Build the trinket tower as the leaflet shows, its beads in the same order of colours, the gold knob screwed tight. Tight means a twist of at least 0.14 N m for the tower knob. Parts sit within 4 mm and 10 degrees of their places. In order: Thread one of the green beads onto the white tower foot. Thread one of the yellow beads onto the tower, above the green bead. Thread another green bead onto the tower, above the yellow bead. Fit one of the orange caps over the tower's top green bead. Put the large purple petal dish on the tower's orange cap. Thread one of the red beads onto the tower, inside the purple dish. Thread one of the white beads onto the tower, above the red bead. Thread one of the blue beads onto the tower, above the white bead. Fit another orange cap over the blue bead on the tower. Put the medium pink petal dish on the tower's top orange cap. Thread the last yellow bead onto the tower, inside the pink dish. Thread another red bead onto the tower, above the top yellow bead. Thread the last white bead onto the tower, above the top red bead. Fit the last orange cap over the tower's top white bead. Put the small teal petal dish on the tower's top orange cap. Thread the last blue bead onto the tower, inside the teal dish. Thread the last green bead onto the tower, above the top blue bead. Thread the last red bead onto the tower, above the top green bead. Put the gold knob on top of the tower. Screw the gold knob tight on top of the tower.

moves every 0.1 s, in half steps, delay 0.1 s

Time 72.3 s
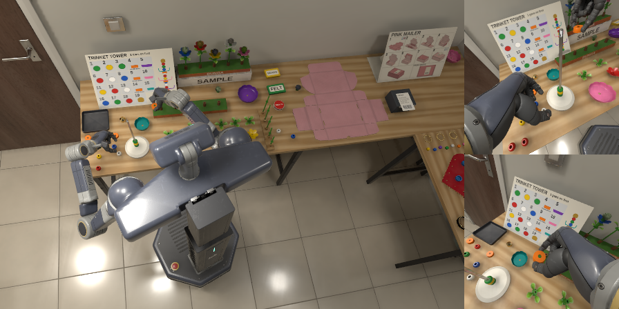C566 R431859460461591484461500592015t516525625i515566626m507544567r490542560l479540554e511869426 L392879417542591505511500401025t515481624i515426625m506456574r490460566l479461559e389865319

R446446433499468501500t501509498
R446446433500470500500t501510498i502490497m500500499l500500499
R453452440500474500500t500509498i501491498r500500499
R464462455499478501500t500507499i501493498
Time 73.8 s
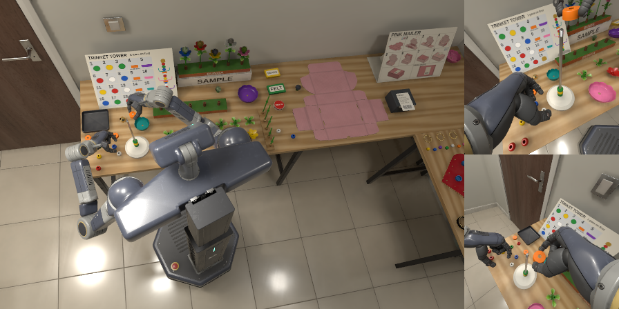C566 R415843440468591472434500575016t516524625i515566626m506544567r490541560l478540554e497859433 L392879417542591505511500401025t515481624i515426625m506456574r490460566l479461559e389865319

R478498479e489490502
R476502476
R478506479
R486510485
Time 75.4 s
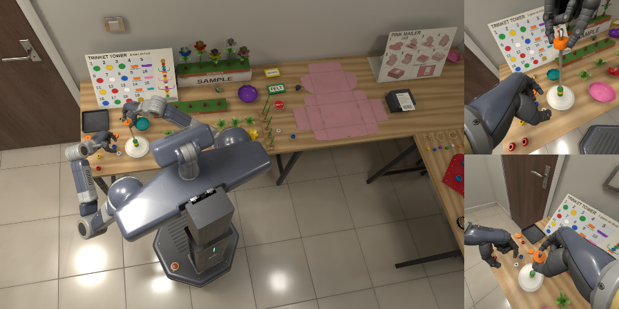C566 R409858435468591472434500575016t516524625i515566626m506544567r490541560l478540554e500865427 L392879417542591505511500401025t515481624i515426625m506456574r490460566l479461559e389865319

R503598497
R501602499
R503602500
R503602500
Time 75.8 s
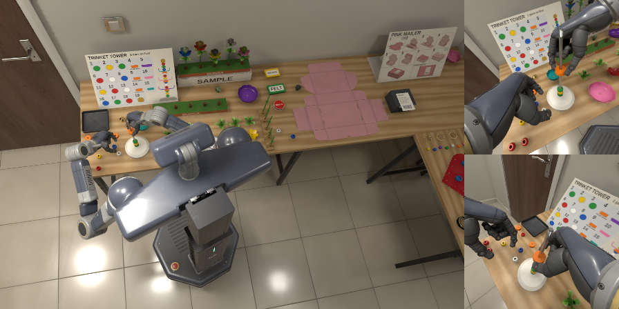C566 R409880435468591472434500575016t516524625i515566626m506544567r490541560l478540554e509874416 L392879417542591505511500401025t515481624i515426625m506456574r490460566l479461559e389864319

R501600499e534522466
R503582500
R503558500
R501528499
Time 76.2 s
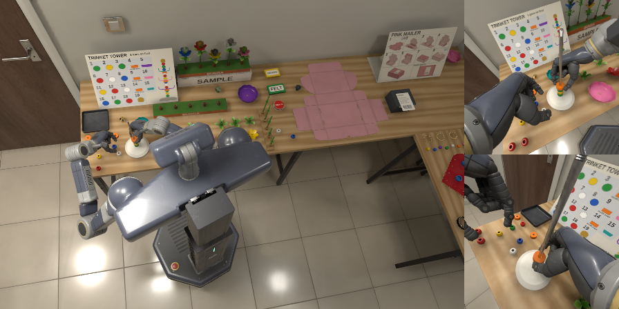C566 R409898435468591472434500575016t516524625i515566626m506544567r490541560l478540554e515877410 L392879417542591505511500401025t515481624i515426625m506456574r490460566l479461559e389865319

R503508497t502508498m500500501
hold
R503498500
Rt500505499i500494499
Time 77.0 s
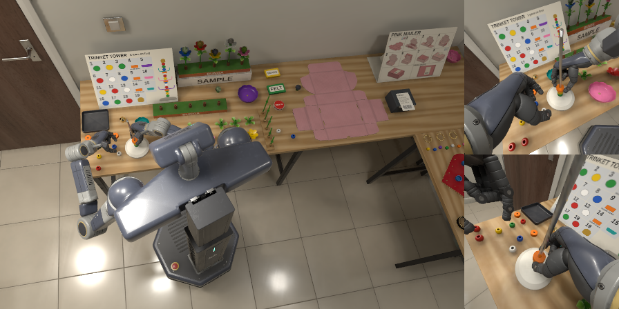C566 R409899435469591472433500575018t516523625i515568626m506544568r490541560l478540554e515878410 L392879417542591505511500401025t515481624i515426625m506456574r490460566l479461559e389865319

R508478506t500496500i500504500
R518460514t500493500i500509500m500500502r500500502l500500502
R531452525t499495499i500507499m500499503l501498503
R544452536500502500500m500500504r500500502
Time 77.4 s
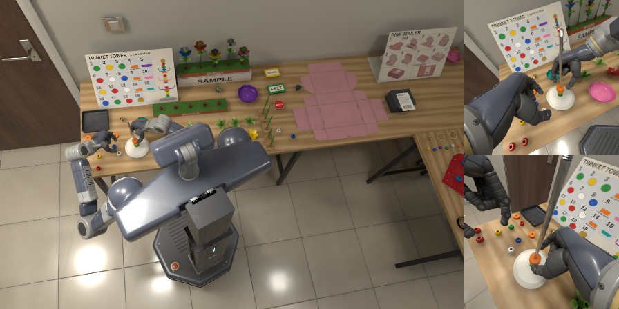C566 R412892438469591472433500574028t516517625i515576626m506543570r490541562l478540556e515877411 L392879417542591505511500401025t515481624i515426625m506456574r490460566l479461559e389865319

R548466537t499500500m500500504r500500502l501499503
R542484532500502500500r500500502
R526496520r500500502
hold
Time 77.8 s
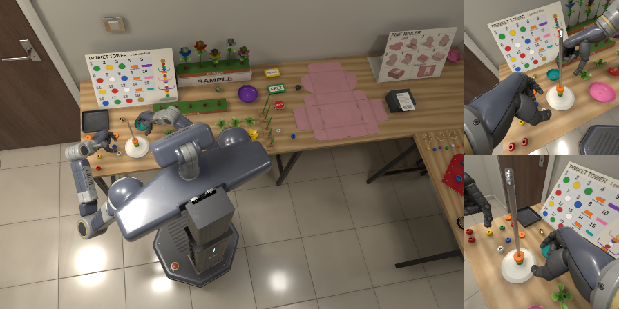C566 R420887445468591472434500575029t515517625i515577625m506543574r490541564l479539559e518877411 L392879417542591505511500401025t515481624i515426625m506456574r490460566l479461559e389865319

Rr500499501
Rr500499501
hold
Rt500494501i500509500m500501505r500500501
Rt499477499i501526496m499512524r499499512l500499504
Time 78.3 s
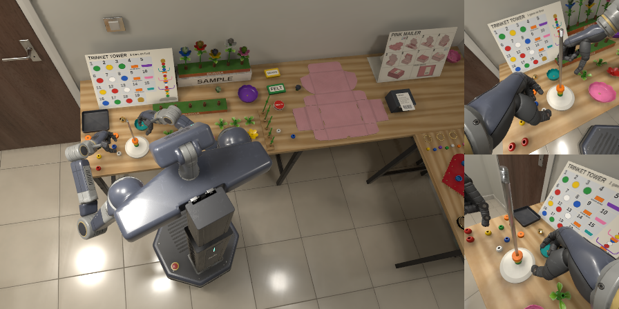C566 R420888445468591472434500575029t515517625i515577625m506543574r490540566l479539559e518877411 L392879417542591505511500401025t515481624i515426625m506456574r490460566l479461559e389865319

Rt499461492i504540489m498546540r497523541l499506529
Rt500456483i505537486m498577529r495564546l494540545
Rt500470483i503522489m499573507r498582524l488578525
Rt499486489i502514491r501561500l491577494
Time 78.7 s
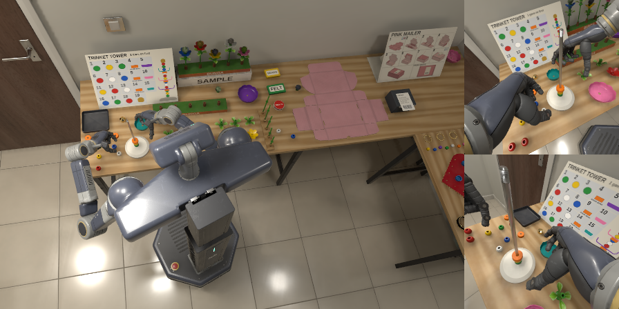C566 R420888445468591472434500575096t515473615i519620614m504603617r486581615l475560602e518877411 L392879417542591505511500401025t515481624i515426625m506456574r490460566l479461559e389865319

Rt500495495l495545479
Rt501498498i501504497r501513493l501515487
R507500502t501503503i501495504m500496504r500501502l503498502
R528502513500508500500t500504504l503496504
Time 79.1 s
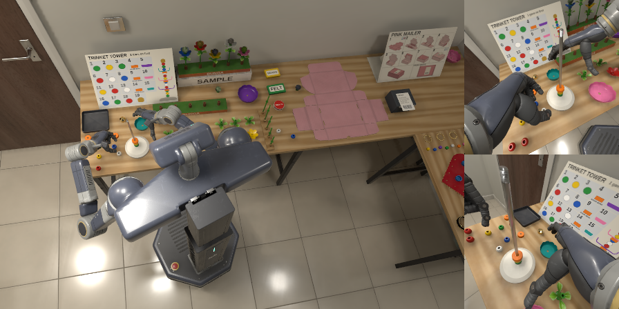C566 R420888445468591472434500575096t515464607i521629607m504630609r488627607l469623586e518877411 L392879417542591505511500401025t515481624i515426625m506456574r490460566l479461559e389865319

R551504526500518500500t500504504i500495504m500495504l502497503
R572508537500524500500t500505504i500497503m500496503r499498502
R587510545500528500500t500502501i500499500m500499500
R594510549500530500500i500498501m500498501r500499500
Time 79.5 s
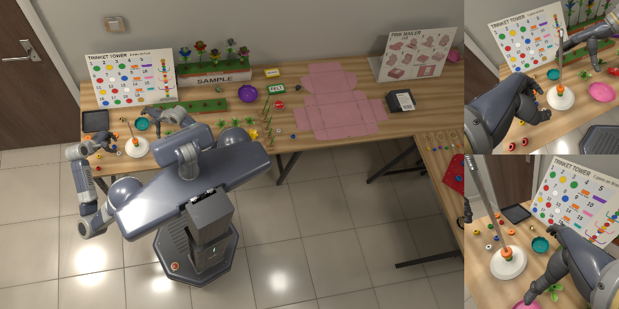C566 R432889452465591477445500584096t515470613i521623613m504624614r487624611l472617592e523880402 L392879417542591505511500401025t515481624i515426625m506456574r490460566l479461559e389865319

R594510549500530497500m500499500
R591510549500530497500t500503502i500497502m500498501
R591512549500530497500t500500501i500502499m500501500
R591512549500530500500t500502502i500501500m500500501
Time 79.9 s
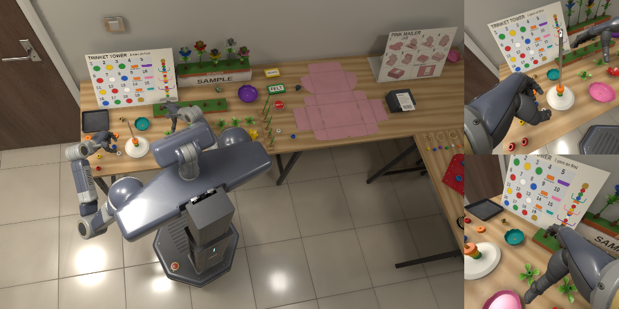C566 R452891463461591485466501594096t515471613i521621614m504622614r488623611l472617592e526882392 L392879417542591505511500401025t515481624i515426625m506456574r490460566l479461559e389865319

R593510548500530500500t500500499
R593510548500530497500t500502501i500499501
R591510549500530497500t500500499
R591512549500530497500t500499499
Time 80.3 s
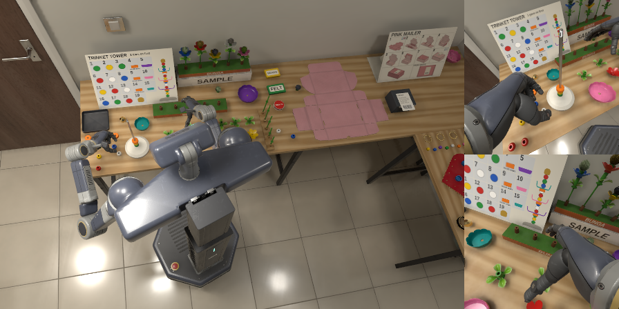C566 R472894475460591494488501599096t515472614i521622614m504623615r488623611l472617592e526882388 L392879417542591505511500401025t515481624i515426625m506456574r490460566l479461559e389865319

R591512549501530499500
R591510549500532500500t500499500
R591510549499532499500
R591510549500530497500
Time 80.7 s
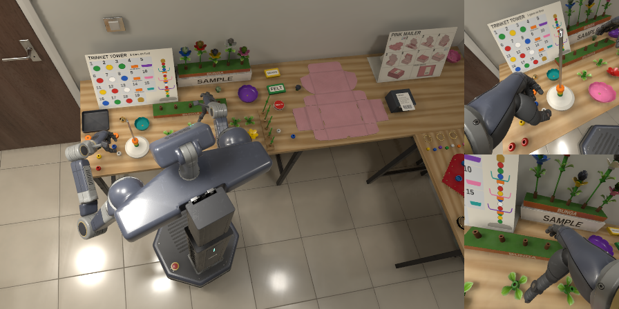C566 R491897486460591503511501599096t515471613i521622614m504623615r488623611l472618592e526882389 L392879417542591505511500401025t515481624i515426625m506456574r490460566l479461559e389865319

R590510548501530499500t500501500
R591510549501530499500
R590510548500530497500
R590510548500532497500e515496535
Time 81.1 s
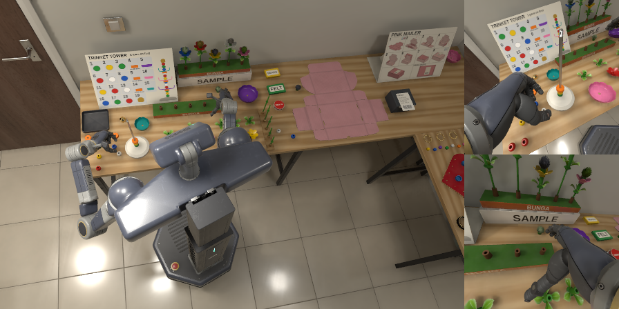C566 R511899497463592512533501594096t514472613i521622614m504623615r488623611l472618592e526881394 L392879417542591505511500401025t515481624i515426625m506456574r490460566l479461559e389865319

R590510548501532499500
R591510549500530500500
R588510549500530500500
R582510545500528497500
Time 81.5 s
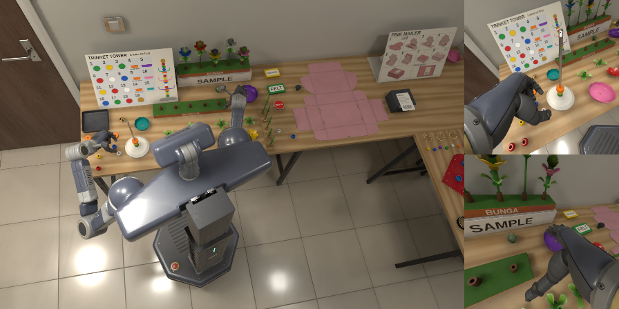C566 R531902509467592520554501584096t513472614i521622614m504623615r488623611l472618592e530880403 L392879417542591505511500401025t515481624i515426625m506456574r490460566l479461559e389865319

R573508539500526497500
R562506532501522499500
R553504528501518499500
R542504522501514499500
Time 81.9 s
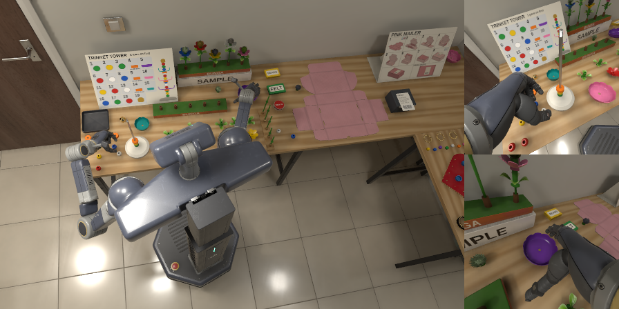C566 R546904518472592526569501573096t513472614i521622614m504623615r488623611l472618592e532878411 L392879417542591505511500401025t515481624i515426625m506456574r490460566l479461559e389865319

R533502516501512499500
R524500511500508500500
R518500508500506500500
R513500505
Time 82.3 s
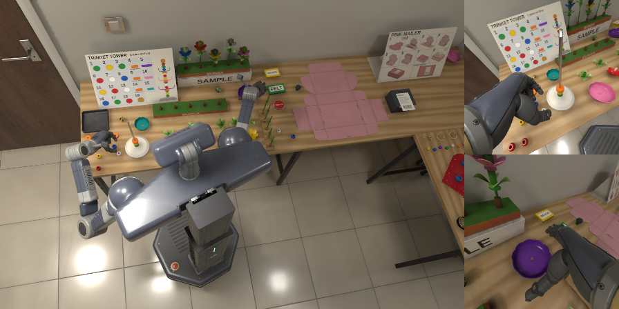C566 R553904521474592528574501567096t513472614i521622614m504623615r488623611l472618592e533876414 L392879417542591505511500401025t515481624i515426625m506456574r490460566l479461559e389865319

R507500502500502500500
R503498500
hold
hold
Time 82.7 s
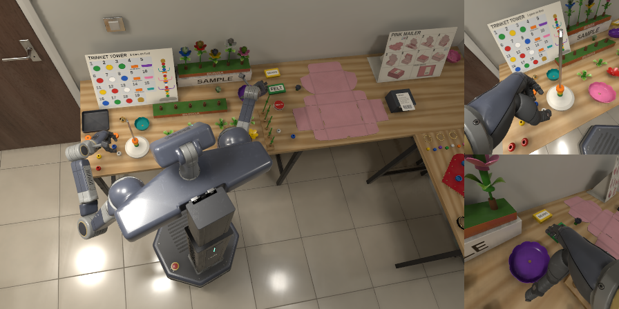C566 R554904522474593528575501566096t513472614i521622614m504623615r488623611l472618592e533876415 L392879417542591505511500401025t515481624i515426625m506456574r490460566l479461559e389865319

hold
R497516503
R491532508
R488542511
R490542512
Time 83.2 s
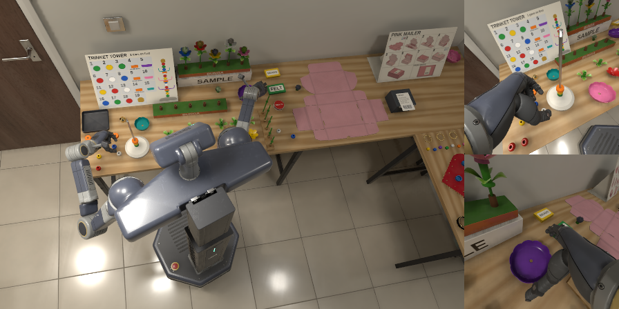C566 R553909524474593528575501566096t513472614i521622614m504623615r488623611l472618592e533876415 L392879417542591505511500401025t515481624i515426625m506456574r490460566l479461559e389865319

R491534508
R494522505
R497510503
hold
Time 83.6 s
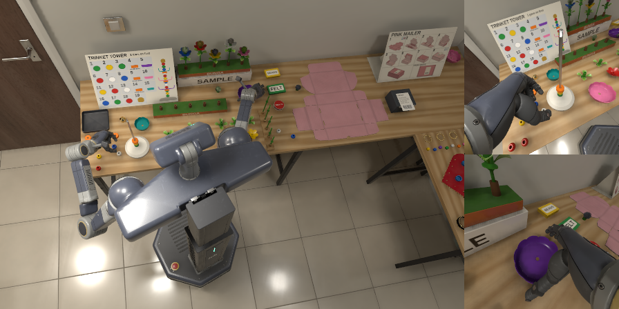C566 R551916526474593528575501566096t513472614i521622614m504623615r488623611l472618592e532876416 L392879417542591505511500401025t515481624i515426625m506456574r490460566l479461559e389865319

hold
hold
Rt502505504i500492506m500491506r500492506l500491507
Rt502512507i500488508m500488508r500488508l500488509
Ri500487508m500488508r500488508l500489508
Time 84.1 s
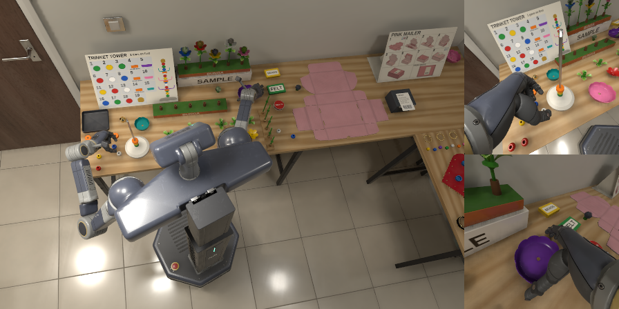C566 R551916526474593528575501566096t515477617i521615619m504615620r488616616l472608600e532876416 L392879417542591505511500401025t515481624i515426625m506456574r490460566l479461559e389865319

Rt500507504i500493504m500493504r500493504
Rt500504503i500494503m500494503r500495503
Rt500498499i500498501m500499500r500494502l499501500
Rt500498497i500496501m500500499
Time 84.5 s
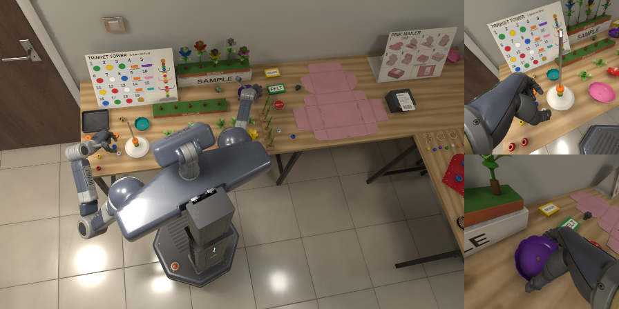C566 R551916526475592528575500566096t515482621i521609623m504607625r488607621l472602604e532876416 L392879417542591505511500401025t515481624i515426625m506456574r490460566l479461559e389865319

Rt500500498m500500499
Rt500505501i500491503m500492501r500497500l500499501 L494506503500496500500
Rt500512505r500492500l501495503 L481516509500486500500
Rt500512505m500493501l501494503 L468526518500476500500
